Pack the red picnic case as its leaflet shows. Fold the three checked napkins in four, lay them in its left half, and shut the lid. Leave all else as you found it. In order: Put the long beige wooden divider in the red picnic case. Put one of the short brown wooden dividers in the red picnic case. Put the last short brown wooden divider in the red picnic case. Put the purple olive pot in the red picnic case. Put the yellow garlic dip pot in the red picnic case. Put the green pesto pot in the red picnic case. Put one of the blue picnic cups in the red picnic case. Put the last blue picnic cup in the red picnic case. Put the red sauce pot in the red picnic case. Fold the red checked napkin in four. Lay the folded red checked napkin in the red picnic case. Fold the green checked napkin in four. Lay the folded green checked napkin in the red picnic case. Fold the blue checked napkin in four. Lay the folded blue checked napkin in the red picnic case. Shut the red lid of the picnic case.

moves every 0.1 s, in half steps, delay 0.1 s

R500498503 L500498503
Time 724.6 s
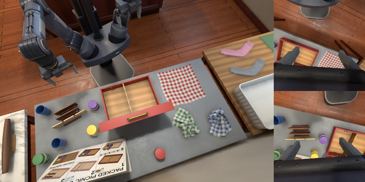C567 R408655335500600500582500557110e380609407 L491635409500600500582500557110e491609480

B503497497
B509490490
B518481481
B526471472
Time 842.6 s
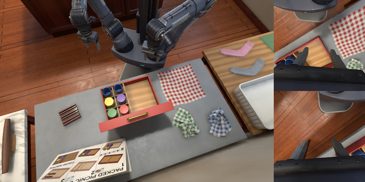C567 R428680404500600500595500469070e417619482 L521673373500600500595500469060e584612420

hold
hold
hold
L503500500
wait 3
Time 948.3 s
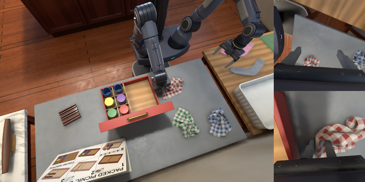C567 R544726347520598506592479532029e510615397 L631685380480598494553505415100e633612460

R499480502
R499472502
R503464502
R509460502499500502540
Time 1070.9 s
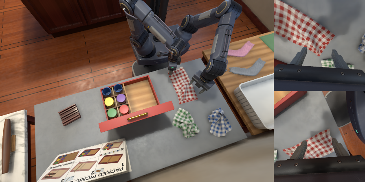C567 R556701372508600503509497600070e494609412 L593701341493600497563502422069e620623417

R510496462498478496500 L524496550498522503500
R511500460499478494500 L526498551498522503500
R511500460498476493500 L526498554496524505500
R509498459497476495500 L525498555496524505500
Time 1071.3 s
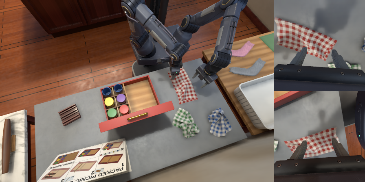C567 R558700363511599503492497600070e497610407 L599700352490599496549501413069e627618428

R509498459498478496500 L525498553498522503500
R508500463498480496500e519508479 L521498547498520503500
R508500471498482496500 L519500540498518503500
R506498479498488496500 L514498531499512502500
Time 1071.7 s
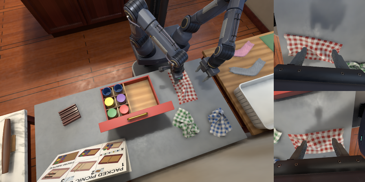C567 R560700355513599504475499597070e501612402 L604700362486599495534500406069e631616438

R503498487500494497500 L508498519499508502500
R501498493
R500500500500498500500
hold
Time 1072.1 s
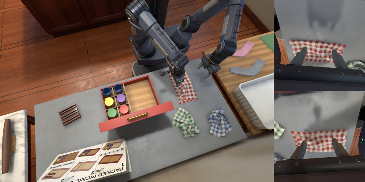C567 R561700352515599505471500596070e501613401 L605700365485599495529500404069e632615440

hold
R499498502
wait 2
L498500503
hold
L499498502
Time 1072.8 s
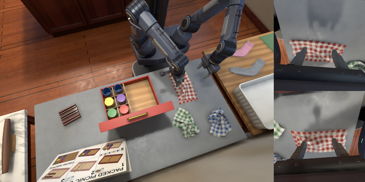C567 R561700352515599505470500595070e501613401 L605700365485599495529500404069e631615440

hold
hold
R500504503 L496506502
R505512504500500500472 L494512501501500498472
R508524503 L490522500
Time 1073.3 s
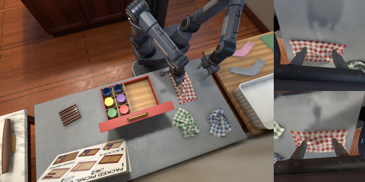C567 R562701352515599505470500595070e502613400 L605701365485599496529500404069e631616439

R511534506 L487534500500500497500
R515544507 L483544499501500496500
R518552506499500502500 L480550500501500496500
R517554508 L480554497
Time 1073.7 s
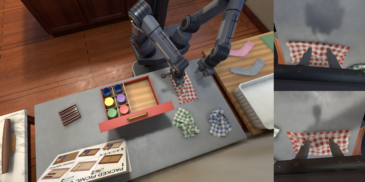C567 R565711353514599505470500596042e506615397 L601711365488599496529500404041e630617433

R517552508 L481554498500500497500
R515548507 L483548499501500496500
R513544506 L484542500
R511536506 L487538500
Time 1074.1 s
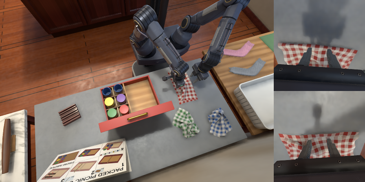C567 R568722354514599505470500595042e511617392 L597722364490599497529500404041e629620426

R506530505497500500500 L493530499
R505522504 L494522501
R503516502 L496516502
R502510501 L499510502
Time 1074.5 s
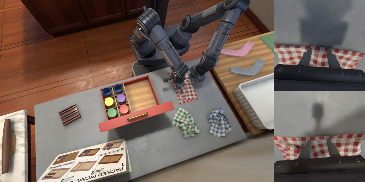C567 R570727355513599504470501595042e514619390 L596727364490599497529500404041e628622423

R499506502 L500506500
R499502502 L500504500
L499500502
hold
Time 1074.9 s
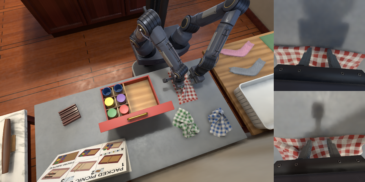C567 R570728355514599504470501595042e515619390 L596728364490599497530500404041e628622422

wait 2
R500500503 L499500502
R500504503 L499504502
L499506502
R500504500 L500504500
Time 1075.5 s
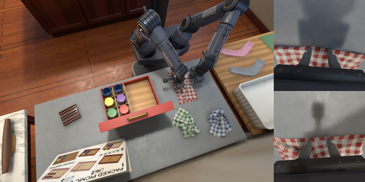C567 R570729355513599504470501595042e515619390 L596729364490599497529500404041e628623422

R500504500 L499504502
R499504502500500500495 L499504502500500500494
R499504502
R499504502500500500494
